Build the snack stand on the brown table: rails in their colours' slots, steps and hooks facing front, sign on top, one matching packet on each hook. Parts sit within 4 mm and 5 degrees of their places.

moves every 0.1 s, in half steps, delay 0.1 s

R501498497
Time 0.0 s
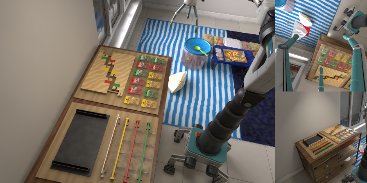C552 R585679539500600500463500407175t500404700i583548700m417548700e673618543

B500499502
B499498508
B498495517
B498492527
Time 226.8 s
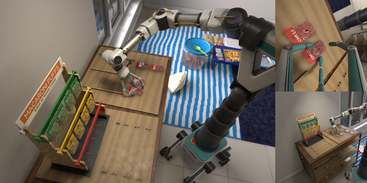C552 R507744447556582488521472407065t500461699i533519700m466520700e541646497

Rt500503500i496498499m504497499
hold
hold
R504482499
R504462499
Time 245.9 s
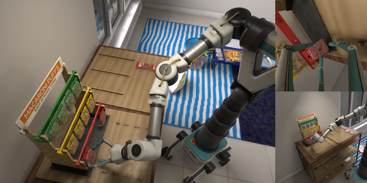C552 R456730329425565512519538410066t500461699i534520700m466520700e540658403

R606466485499502498500
R625486491498504492500t500497500i503501500m498501500
R628500518496506482500t500495500i504502500m496502500
R616504555495506472500e477514573
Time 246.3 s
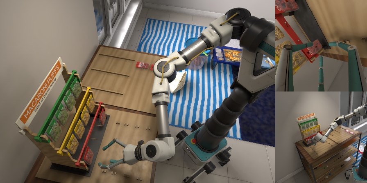C552 R472726326427567512519537409068t500459699i535520700m465520699e538658406

R588500596494504462500e461506613
R561494625492502456500i501501500e454496645
R539490641492502454500e457490661
R529488648491502452500e467484666
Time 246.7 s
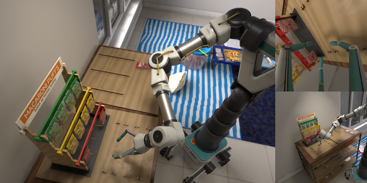C552 R487727340441580511523530407074t500456699i538522699m462522699e533659421

R525488650492502454500e478480667
R523488650492502454500e488474666
R525488650492502456500e498470663
R523488650492502456500e506464656
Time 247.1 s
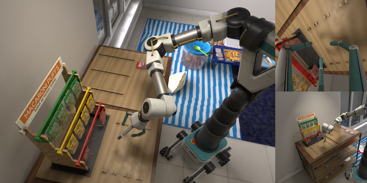C552 R492727364462592507529519406075t500456699i538522699m462522699e528657447

R525488650493502458500e516460654
R523490650493502458500e523452650
R525490648492500461500
R525490648492500463500
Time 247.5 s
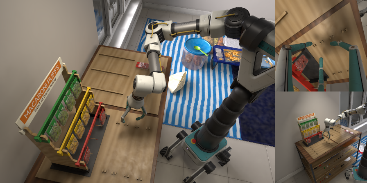C552 R496726387484599503531508405075t500456699i538522699m462522699e530651471

R525490648493500465500
R525490650493502465500
R525492650493502465500
R525492648493502466500
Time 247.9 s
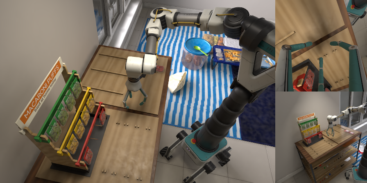C552 R501725410503600498531497405075t500456699i538522699m462522699e536642492

R525494650494500468500
R525492648495500470500
R525492650495500470500
R525492648495500472500
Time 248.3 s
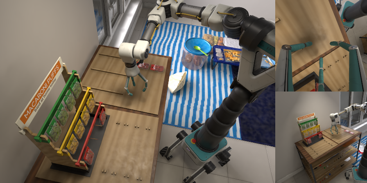C552 R506725433520598495530489405075t500456699i538522699m462522699e545633507

R526492647495500472500
R527494649496500474500
R527494649496500476500
R527494649496500476500
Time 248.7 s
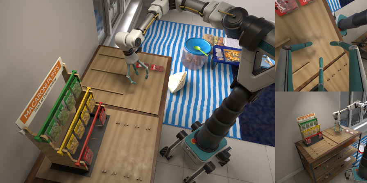C552 R510724456534594492528482406075t500456699i538522699m462522699e552625516

R529494648497500478500
R529494648498500480500
R529494648496500480500
R528498646496500482500
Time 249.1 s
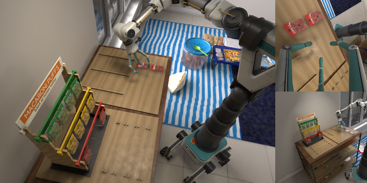C552 R515723480545589490525476406075t500456699i538522699m462522699e558619521

R528512638496500482500
R526528626500500485500
R522556600500500487500
R518576574499500492500
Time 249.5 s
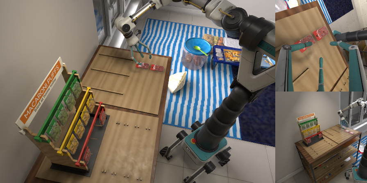C552 R519725501553584488522472407075t500456699i538522699m462522699e560617523

R510578545
R507566523
R504540507
R504520501
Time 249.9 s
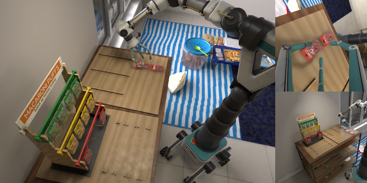C552 R520737509556582487521471407075t500456699i538522699m462522699e557623520

hold
hold
hold
hold
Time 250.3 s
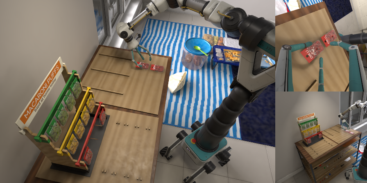C552 R521739509556582487521471407075t500456699i538522699m462522699e556624520

hold
R502510499
R502524499t500503500i498499500m502499500
R501536497t500505500i496498500m504497500
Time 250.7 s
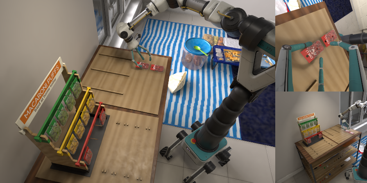C552 R520739509556582487521471407075t500456699i538522699m462522699e556624520

R502536499502500499500
R502526499t500505500i496497500m504497500
R504514499t500505500i496497500m504498500
Rt500500501i496497500m504498500
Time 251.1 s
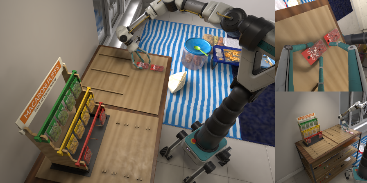C552 R520745509556582488521471407064t500462699i534519700m466519700e554628518

Rt500501499i497499499m503497499
Rt500501499
Rt500503499
Rm501497500
hold
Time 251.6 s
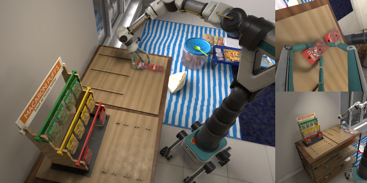C552 R520745509556582488521472406060t500463699i530517699m468519699e554629517

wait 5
R504480499
R505460496
R503422491
R500394481499500503500t500503500i499499500m502496500
R494388449500500506500
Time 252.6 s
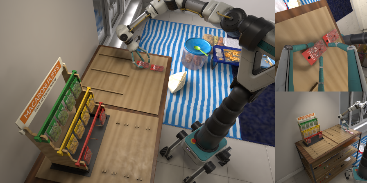C552 R521741509556582488521472406060t500463699i530517699m468519699e556626519

R489402415502500512500
R485436381503500516500
R480464361504500518500
R477486352504500520500
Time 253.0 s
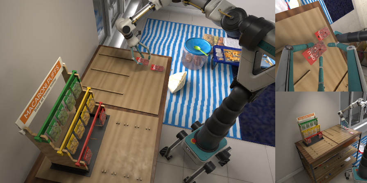C552 R519726498552585489523474406059t500463699i529517699m467518700e560617523

R478496347503500522500
R477498345504500524500m504497499
R480498347504500526500
R477498345504500526500
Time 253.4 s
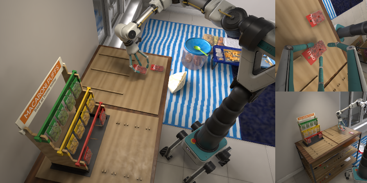C552 R514725475542590491526479406059t500463699i529517699m467518700e558619521

R478498347505500528500e462540466
R477498345504500530500
R480498347504500532500
R482498346505500534500
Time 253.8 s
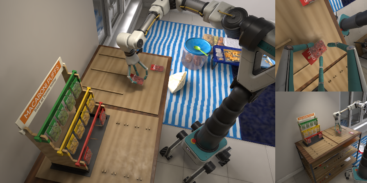C552 R509726452528596494529486405059t500463699i529517699m468519699e552625516

R482498346507500534500
R482498346507500535500
R482500346508500537500
R482500346507498540500
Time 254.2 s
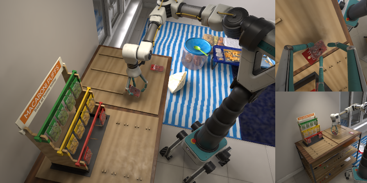C552 R505726428511599498531495405059t500463699i529517699m468519699e544634506

R482500346507498542500e449564395
R484500346507498542500
R484500346508500544500
R482502346508500546500
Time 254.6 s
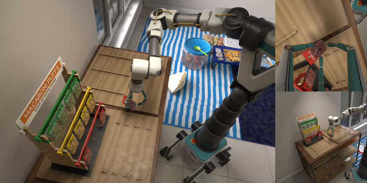C552 R500727405490599502532505405059t500463699i529517699m468519699e536645489

R484504346508500546500
R484504346509498548500
R484504346510498549500
R484504347508498552500
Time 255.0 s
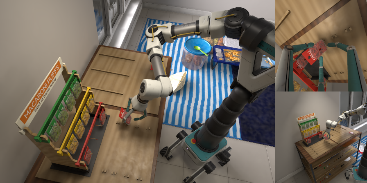C552 R495727381467594507529517406059t500463699i529517699m468519699e530655466

R482504348508498552500
R476506354508498552500e517526339
R467506366510498549500e522516348
R447508395508498544500e521506377
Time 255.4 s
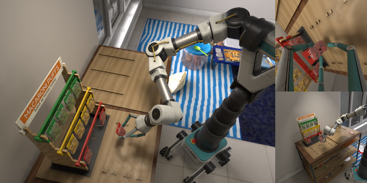C552 R490728357443581511523529407059t500463699i529517699m468519699e531662440

R428506427505498536500
R415508464504498524500
R411506491501498516500
R420504507
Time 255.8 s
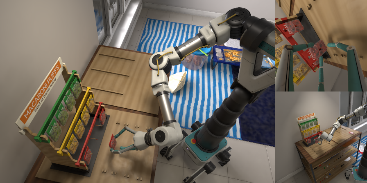C552 R479729343427567514517538409059t500463699i529517699m468519699e534663423

R436502510
R459500509501500502500
hold
hold
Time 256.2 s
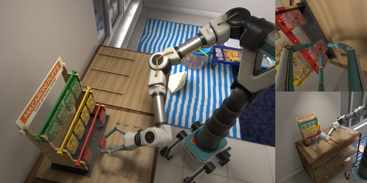C552 R468729344425564514516538409059t500463699i529517699m468519699e534662422

hold
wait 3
R494498502499500503500
R485498505499500504500
R473502509
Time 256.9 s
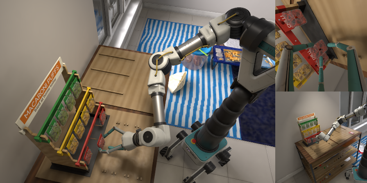C552 R466729345425564514516538409059t500463699i529517699m468519699e534662422

R467502509
R463504508
R465502507
R472506505
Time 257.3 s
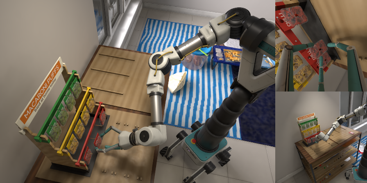C552 R461730346424563514515539409059t500463699i529517699m468519699e534662422

R482506504
hold
hold
R502500499
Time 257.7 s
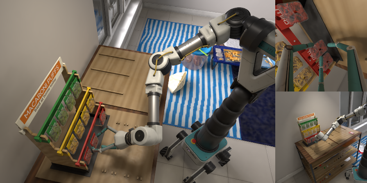C552 R457731347424563514515539409059t500463699i529517699m468519699e534662422

hold
hold
hold
hold
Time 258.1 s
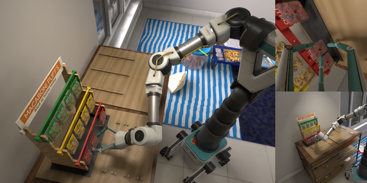C552 R457732347424563514515539409059t500463699i529517699m467518699e534662422

Rt500501500m501498500
Rt500501500m501500500
Rt500499500i501501500m499501500
Rt500498500i502501500m499501500
Rt500497500i503502500m498501500
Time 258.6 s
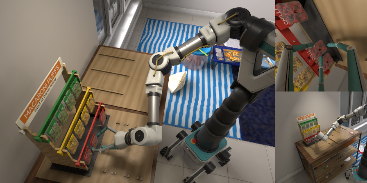C552 R457732347424563514515539409061t500462699i529517699m466519700e534662422

Rt500497500i503502500m498501500
Ri504502500
hold
Ri503502501
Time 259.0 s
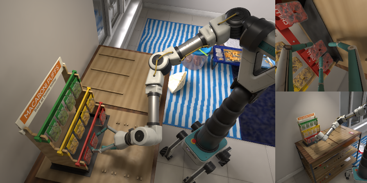C552 R457732347424563514515539409067t500459699i533519699m465520700e534662422

Ri502501501
hold
hold
hold
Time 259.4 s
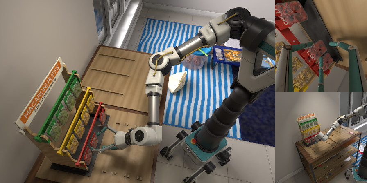C552 R457732347424563514515538409069t500459699i536521699m464520699e534662422

R516486497
R532476494
R560460489e492490509
R586454485499500498500e492490509
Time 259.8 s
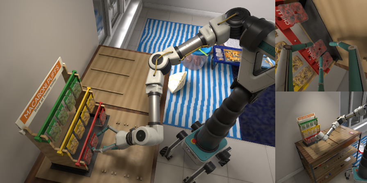C552 R460730346424563514515538409069t500459699i536521699m464520699e534662422

R615466484500500494500
R632486491498500488500t500497500i502501500m498502500
R635500522496502476500
R625504556495502466500
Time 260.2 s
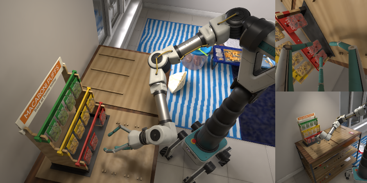C552 R477726344426566513517537409071t500458699i536521699m464521699e533661424

R600498596492502456500i501501500e484500614
R577492622490502451500m499500500
R559488638490502449500
R551486645490502449500
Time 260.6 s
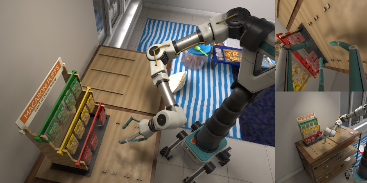C552 R493727358443581510524528407074t500456699i538522699m462522699e532663438

R550486648490500449500
R548486648490500451500
R550488648490500451500
R550488648491502452500
